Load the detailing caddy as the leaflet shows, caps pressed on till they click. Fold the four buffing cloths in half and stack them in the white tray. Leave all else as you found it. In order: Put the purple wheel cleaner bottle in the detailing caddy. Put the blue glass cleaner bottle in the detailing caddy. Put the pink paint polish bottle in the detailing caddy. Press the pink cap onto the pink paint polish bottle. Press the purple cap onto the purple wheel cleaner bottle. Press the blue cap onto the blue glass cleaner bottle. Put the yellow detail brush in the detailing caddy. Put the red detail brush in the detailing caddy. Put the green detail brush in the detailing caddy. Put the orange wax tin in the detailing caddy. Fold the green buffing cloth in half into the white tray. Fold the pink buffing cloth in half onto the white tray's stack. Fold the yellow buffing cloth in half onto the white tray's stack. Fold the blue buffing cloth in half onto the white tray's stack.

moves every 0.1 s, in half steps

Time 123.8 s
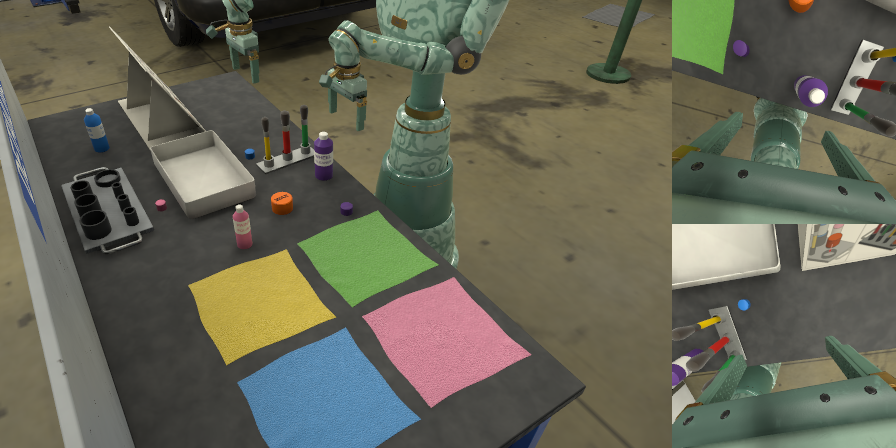C541 R435670620500600501440500580110e456569671 L510676561500600500440500580110e581629561

hold
R500498500 L500498500
Re499504504 Le498512506
Re497508508 Le498522510
Re498510510 Le496524512
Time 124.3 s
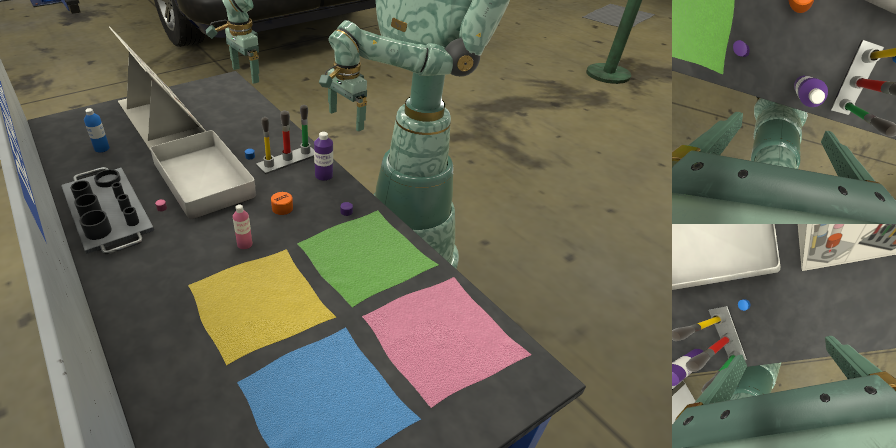C541 R435670620500600501440500580110e456569672 L510676561500600500440500580110e581632562

R500498500e498506506 L502500501e496518509
hold
hold
hold
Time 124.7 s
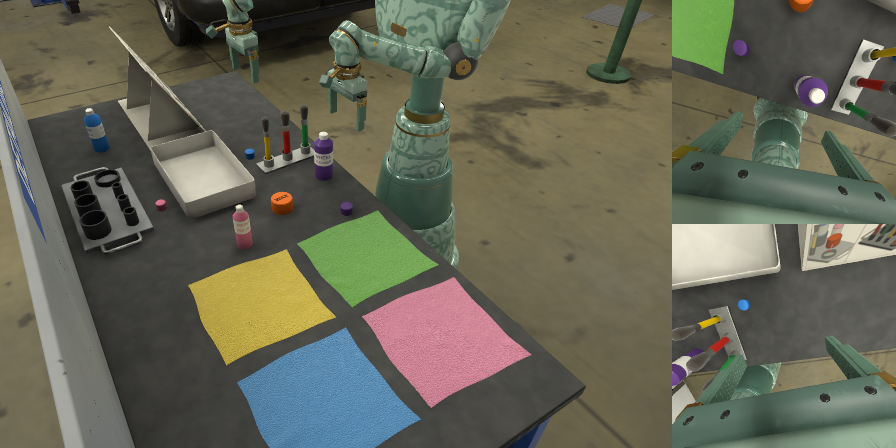C541 R435670620500600501440500580110e456570673 L510676561500600500440500580110e581634564

hold
R514494488498498503485 L508496486498500503500
R528488474493496507500 L517492468494500508500
R543480459490496510500 L526488452491500513500
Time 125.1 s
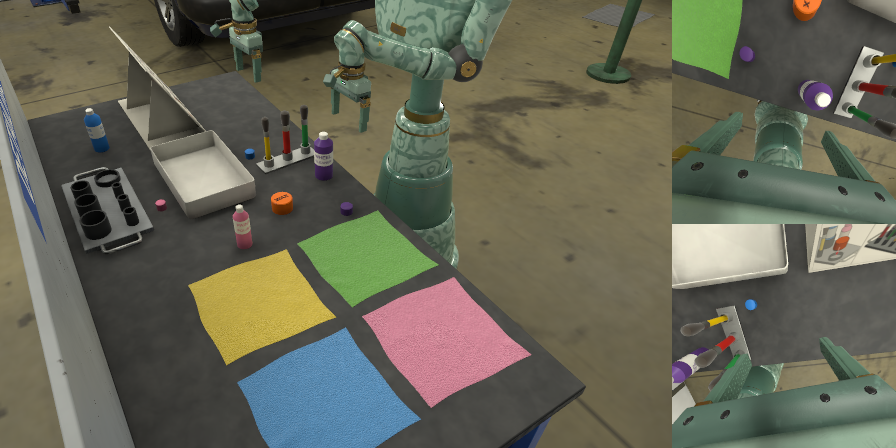C541 R438669616497600497439500579095e455569673 L512675556496600497440500580110e584635562

R554476450488494514500 L532486444490500515500
R558474445485492514500 L534484438490500515500
R556474444485494514500 L534484438488500514500
R555474446486494512500 L532484437488500514500
